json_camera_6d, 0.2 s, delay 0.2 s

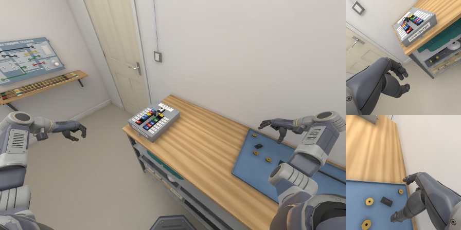R 557 111 663, 0 73 68, -36 -63 68, 96, tips 16 -8 124, 24 104 125, 6 103 125, -10 40 66, -21 39 60. L -523 125 648, 0 73 68, -60 55 -59, 17, tips 15 -31 124, 24 -62 126, 6 -63 125, -10 -40 66, -22 -39 60. Base. Head -3 43. Camera 672, 0 -73 -68
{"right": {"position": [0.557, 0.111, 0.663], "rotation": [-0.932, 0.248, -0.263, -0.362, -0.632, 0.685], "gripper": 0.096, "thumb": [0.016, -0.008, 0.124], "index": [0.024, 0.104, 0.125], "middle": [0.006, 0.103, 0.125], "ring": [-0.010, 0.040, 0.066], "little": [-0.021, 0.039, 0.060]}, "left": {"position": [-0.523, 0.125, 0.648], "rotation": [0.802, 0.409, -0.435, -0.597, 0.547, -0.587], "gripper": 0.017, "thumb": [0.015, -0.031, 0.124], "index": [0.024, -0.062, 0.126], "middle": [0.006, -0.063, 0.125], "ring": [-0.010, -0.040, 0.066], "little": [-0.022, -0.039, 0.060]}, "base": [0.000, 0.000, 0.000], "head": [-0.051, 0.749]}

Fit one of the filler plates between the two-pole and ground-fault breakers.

{"right": {"position": [0.557, 0.111, 0.663], "rotation": [-0.932, 0.248, -0.263, -0.362, -0.632, 0.685], "gripper": 0.054, "thumb": [0.015, 0.018, 0.124], "index": [0.023, 0.083, 0.126], "middle": [0.006, 0.082, 0.125], "ring": [-0.010, 0.040, 0.066], "little": [-0.021, 0.039, 0.060]}, "left": {"position": [-0.524, 0.125, 0.648], "rotation": [0.802, 0.409, -0.435, -0.597, 0.547, -0.587], "gripper": 0.017, "thumb": [0.015, -0.031, 0.125], "index": [0.024, -0.063, 0.125], "middle": [0.006, -0.063, 0.125], "ring": [-0.010, -0.041, 0.066], "little": [-0.021, -0.039, 0.060]}, "base": [0.000, 0.000, 0.000], "head": [-0.051, 0.749]}
